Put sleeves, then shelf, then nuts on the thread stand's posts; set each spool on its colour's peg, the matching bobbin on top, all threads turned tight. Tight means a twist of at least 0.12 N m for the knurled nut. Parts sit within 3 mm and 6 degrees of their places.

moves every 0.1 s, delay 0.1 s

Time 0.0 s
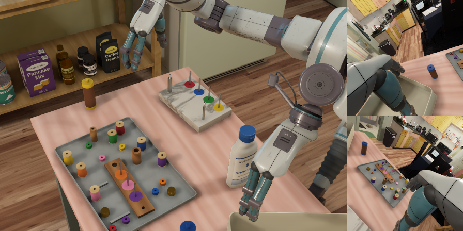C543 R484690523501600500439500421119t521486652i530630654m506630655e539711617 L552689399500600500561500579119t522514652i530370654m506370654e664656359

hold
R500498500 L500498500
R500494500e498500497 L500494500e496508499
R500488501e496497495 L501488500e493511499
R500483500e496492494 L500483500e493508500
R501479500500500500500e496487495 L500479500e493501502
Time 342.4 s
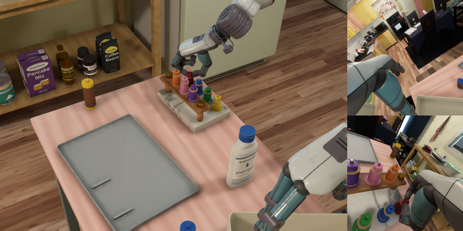C543 R517733551495600501402495520004t524539633i527573635m509555580e614621620 L551636348500600500588500547119t522514652i530370654m506370654e660629300

hold
hold
Rt500503499
Rt500501500i500499500
Rt500499500i500501500
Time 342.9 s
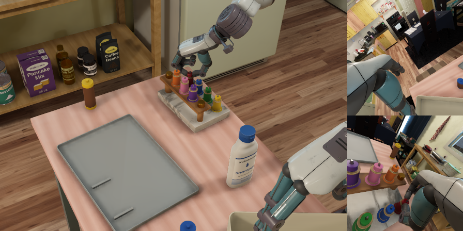C543 R517733551495600501402495520004t524539633i527573636m509555580e614621620 L551636348500600500588500547119t522514652i530370654m506370654e660629300

hold
Rt500499500i500501500
Rt500499500i500501500
Rt500497500i499503500
Rt501493501i499508500m500500503
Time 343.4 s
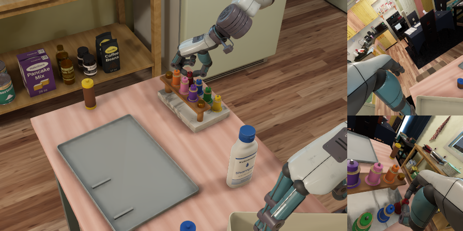C543 R517733551495600501402495520007t524537633i527575636m509555580e614621620 L551636348500600500588500547119t522514652i530370654m506370654e660629300

Rt500492501i498510499m500499507
Rt500494500m500500507
Rt500499500i500503500m500500507
Rt500502499m500500506
Rt500502500
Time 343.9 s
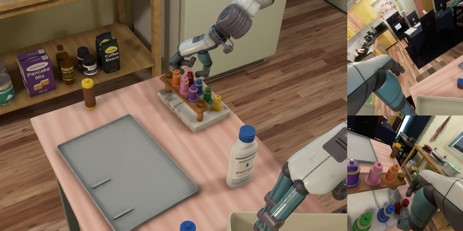C543 R517733551495600501402495520019t524530633i525585635m509554589e614621620 L551636348500600500588500547119t522514652i530370654m506370654e660629300

R500496500
R500489500t500501500
R500476502
R501463504
R504457512
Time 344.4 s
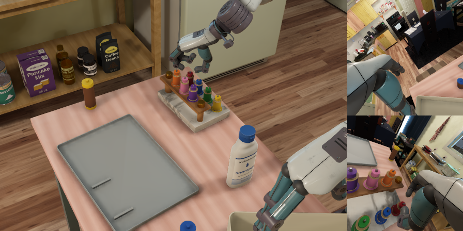C543 R517726552495600501402495520017t524532633i526585635m509554592e617619620 L550636348500600500588500547119t522514652i530370654m506370654e660629300

R508457519e535481505
R510460528e541479505
R512463532e542477502
R512466534500500500500e541476500
R512469531
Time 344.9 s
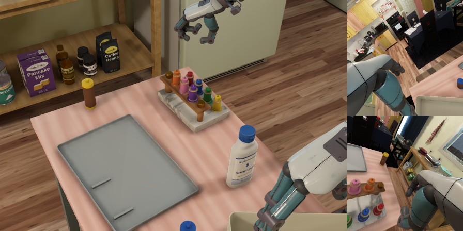C543 R522703566495600502402495520017t524532633i526585635m509554592e639606622 L551637348500600500588500547119t522514652i530370654m506370654e660629300

R508475524
R505484516
R502493509
hold
hold
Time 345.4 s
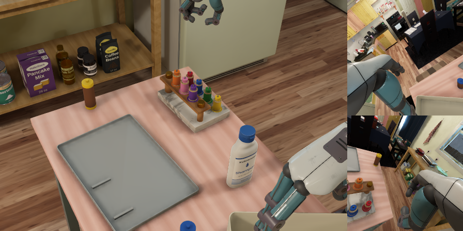C543 R525696574495600501402495520017t524532633i526585635m509554592e648600622 L551636348500600500588500547119t522514652i530370654m506370654e660629300

hold
hold
hold
hold
hold
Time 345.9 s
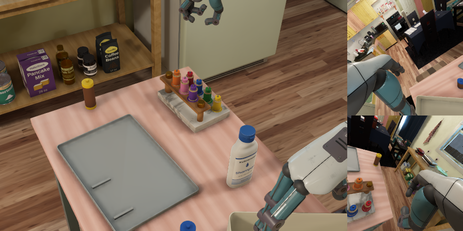C543 R525696574495600501402495520017t524532633i526585635m509554592e648600622 L551636348500600500588500547119t522514652i530370654m506370654e660629300

R500500500
hold
hold
hold
hold
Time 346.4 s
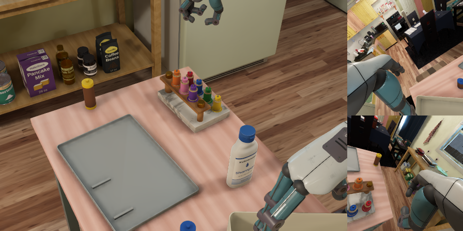C543 R525696574495600501402495520017t524532633i526585635m509554592e648600622 L550636348500600500588500547119t522514652i530370654m506370654e660629300

done
